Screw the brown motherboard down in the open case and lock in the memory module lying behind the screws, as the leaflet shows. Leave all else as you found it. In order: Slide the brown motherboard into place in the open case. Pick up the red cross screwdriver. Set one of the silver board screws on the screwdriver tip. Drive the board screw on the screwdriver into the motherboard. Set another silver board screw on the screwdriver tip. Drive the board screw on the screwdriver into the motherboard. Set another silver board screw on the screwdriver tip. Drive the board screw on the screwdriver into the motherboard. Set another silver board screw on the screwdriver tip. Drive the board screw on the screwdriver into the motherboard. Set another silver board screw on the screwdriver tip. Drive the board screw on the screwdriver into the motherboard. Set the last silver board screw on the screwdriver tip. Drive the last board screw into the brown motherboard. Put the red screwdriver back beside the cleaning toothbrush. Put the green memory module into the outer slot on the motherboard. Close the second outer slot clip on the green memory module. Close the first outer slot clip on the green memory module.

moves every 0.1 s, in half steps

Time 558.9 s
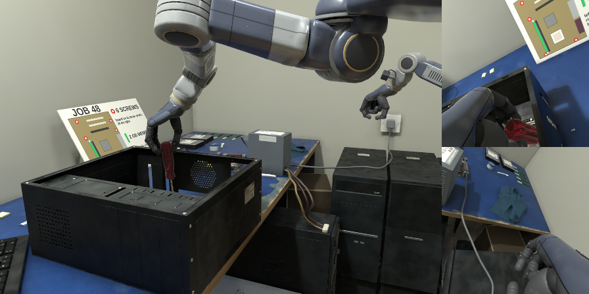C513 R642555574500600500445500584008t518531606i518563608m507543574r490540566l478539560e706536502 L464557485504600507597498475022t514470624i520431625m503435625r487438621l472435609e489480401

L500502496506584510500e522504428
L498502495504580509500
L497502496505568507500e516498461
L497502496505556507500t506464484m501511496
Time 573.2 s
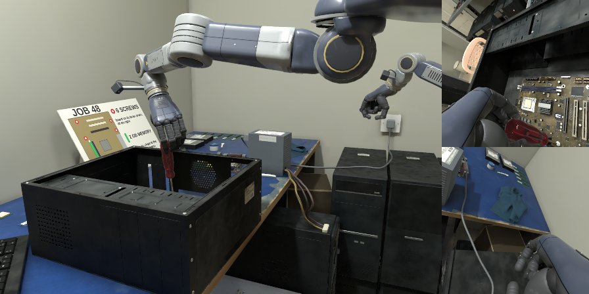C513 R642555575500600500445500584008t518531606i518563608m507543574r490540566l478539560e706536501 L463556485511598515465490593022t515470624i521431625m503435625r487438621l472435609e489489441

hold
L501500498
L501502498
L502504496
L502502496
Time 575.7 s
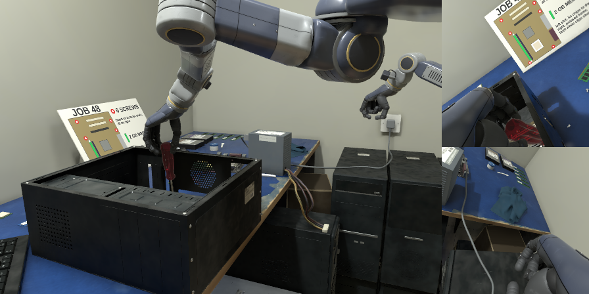C513 R642555574500600500445500584008t518531606i518563608m507543574r490540566l478539560e706536502 L464557485503600508588501452022t515470624i521431625m503435625r487438621l472435609e491481393

L499502497504568509500
L497502496503556506500
L497502496503550506500
L497502496503548506500
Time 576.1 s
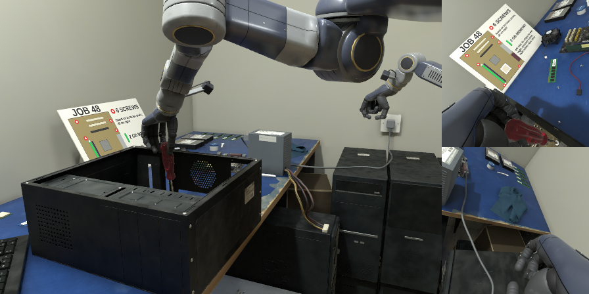C513 R642555575500600500445500584008t518531606i518563608m507543574r490540566l478539560e706536502 L464557485501600510556508418022t515470624i521431625m503435625r487438621l472435609e494481386

L497500496502550505500e502582470
L497500496502550505500e501608476
L499500497503556506500e503612495
L501500498504568509500e501612516
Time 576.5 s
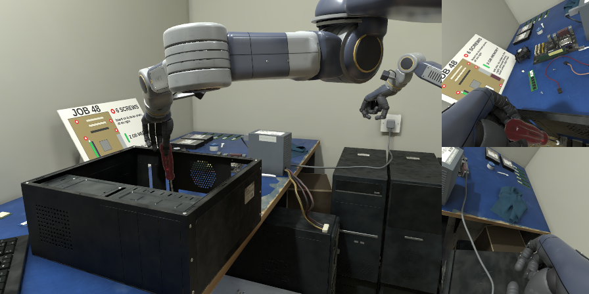C513 R642555574500600500445500584008t518531606i518563608m507543574r490540566l478539560e706536502 L463557484500599512519512403022t515470624i521431625m503435625r487438621l472435609e495502381

L500500500504578509500
L500500500503584511500
L500500500505586512500
L500500500505584512500e471496577
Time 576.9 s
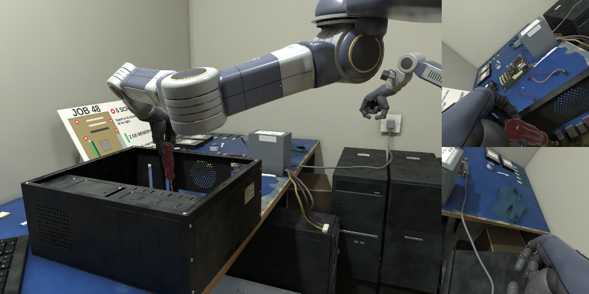C513 R642555574500600500445500584008t518531606i518563608m507543574r490540566l478539560e706536502 L463557485501599515466515407022t515470624i521431625m503435625r487438621l472435609e492515392

L500500500504584513500
L502502501502586513500e475474595
L502500501502574510500e481468589
L500500500501542507500
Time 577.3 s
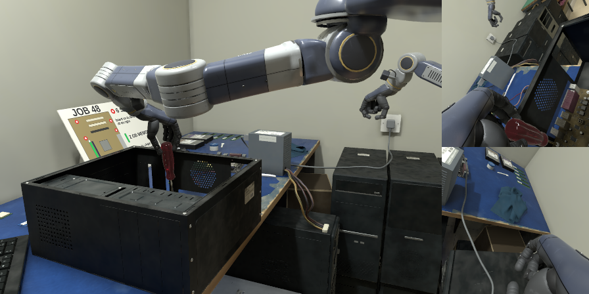C513 R642555575500600500445500584008t518531606i518563608m507543574r490540566l478539560e706536502 L463557485504598518413513452022t514470624i521431625m503435625r487438621l472435609e487510410

hold
hold
L500492496
L500484496498492499500
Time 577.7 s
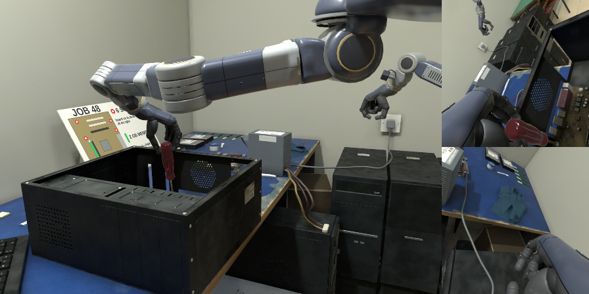C513 R642555574500600500445500584008t518531606i518563608m507543574r490540566l478539560e706536501 L463557485504598518410511457022t514470624i521431625m503435625r487438621l472435609e486509412

L500480496497454494500e507500447
L501480494494412490500e518506401
L502484492495394488500e529508389
L504490493496394487500e534502400
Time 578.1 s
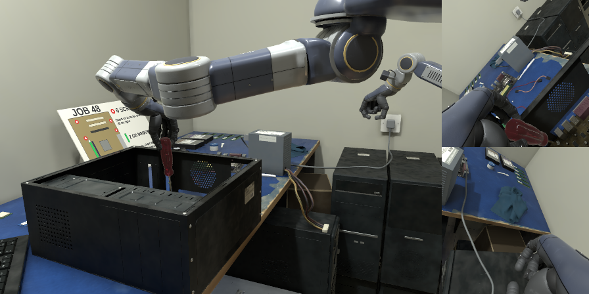C513 R642555574500600500445500584008t518531606i518563608m507543574r490540566l478539560e706536501 L463554484501599515447513416022t514470624i521431625m503435625r487438621l472435609e490510395

L504494497498400487500e531482419
L504498502497408489500e522448440
L504498502497418489500e511426465
L503498499497432492500e506418485
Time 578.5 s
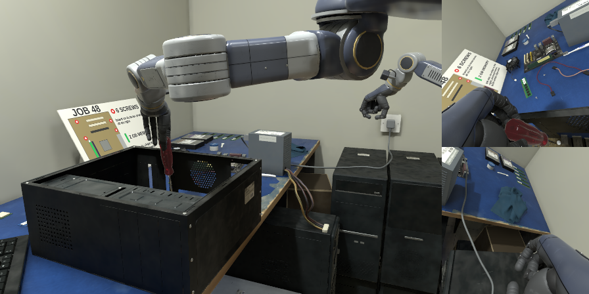C513 R642555575500600500445500584008t518531606i518563608m507543574r490540566l478539560e705535501 L463554484501599511515511402022t514470624i521431625m503435625r487438621l472435609e495500381

L504498497498442495500
L504496497499444493500
L505496498497446492500e497432523
L505498498497444492500e492474525
